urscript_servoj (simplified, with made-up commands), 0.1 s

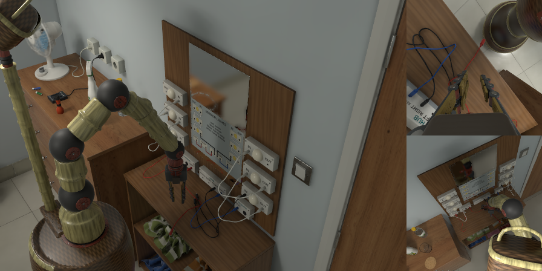R joints 2 2 44 106 1 27 124, 465 -12 112, 2 0 -100, -81 59 -1, 30. Torso joints 236. Base. Camera -300 -1181 1513, 49 63 -60, 79 -62 0
servoj([0.0337, 0.0302, 0.7706, 1.8515, 0.0131, 0.4710, 2.1598])
rq_move(198)
set_torso([0.236])
set_base([0.000, 0.000, 0.0000])

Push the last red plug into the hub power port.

servoj([0.0740, 0.0264, 0.7869, 1.8726, 0.0006, 0.4483, 2.4637])
set_base([0.000, 0.000, -0.0003])
